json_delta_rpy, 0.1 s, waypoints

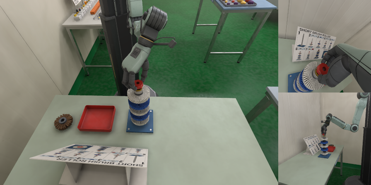R 491 -261 338, 1 0 -100, 13 -99 0, 38, tips 19 27 148, 31 84 150, 8 84 149, -13 52 68. Base. Camera 867 -500 783, -55 36 -75, 58 81 -4

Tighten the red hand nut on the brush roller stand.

{"arm": {"position": {"x": 0.9, "y": 0.1, "z": -1.1}, "rotation": {"roll": -0.2, "pitch": 0.5, "yaw": -21.0}, "grip": 0.32, "thumb": {"thumb_x": 0.0, "thumb_y": -1.0, "thumb_z": 0.0}, "index": {"index_x": 0.0, "index_y": 0.0, "index_z": -1.0}, "middle": {"middle_x": 0.0, "middle_y": 1.0, "middle_z": 0.0}, "ring": {"ring_x": 0.0, "ring_y": 0.1, "ring_z": 0.0}}}
